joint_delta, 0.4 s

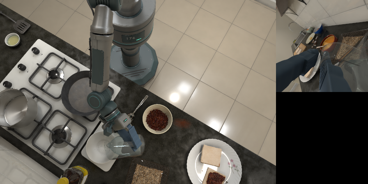R joints 22 43 88 105 45 113, 815 -135 218, 86 39 -33, -8 -53 -84, 9. Torso joints 243. Camera 824 -131 1068, -26 7 -96, 23 97 0

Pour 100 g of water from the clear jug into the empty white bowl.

R503500500499505505491
